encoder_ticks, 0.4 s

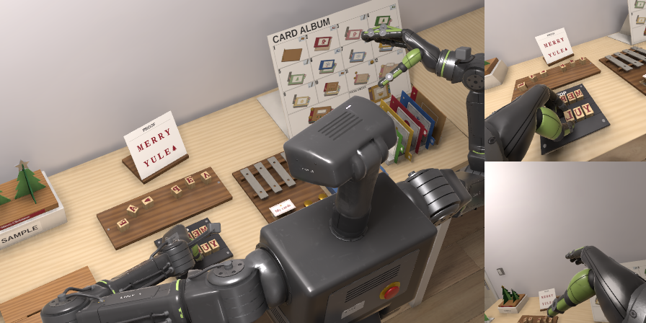R joints 16 52 47 128 97 -76 53, 359 -312 1271, 38 84 -40, 89 -22 40, 96, tips 15 -12 123, 21 106 124, 4 106 125, -13 107 122, -28 104 102. L joints 60 62 -99 129 13 -47 105, 380 131 835, 0 -42 -91, -100 0 -1, 11, tips 15 -29 124, 15 -64 125, 7 -45 63, -10 -42 56, -22 -42 51. Torso joints 430. Base. Camera -596 601 2373, 57 -35 -75, -50 -86 2
2230,2641,2587,3505,3150,1180,2657,96,15,-12,123,21,106,124,4,106,125,-13,107,122,-28,104,102,2729,2753,921,3521,2197,1514,3238,11,15,-29,124,15,-64,125,7,-45,63,-10,-42,56,-22,-42,51,430,0,0,2048

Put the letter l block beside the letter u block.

2230,2641,2587,3505,3150,1180,2657,96,15,-12,123,21,106,124,4,106,125,-13,107,122,-28,104,102,2722,2749,921,3515,2190,1516,3241,0,16,-40,121,17,-54,122,7,-45,63,-11,-42,57,-21,-41,52,430,0,0,2048
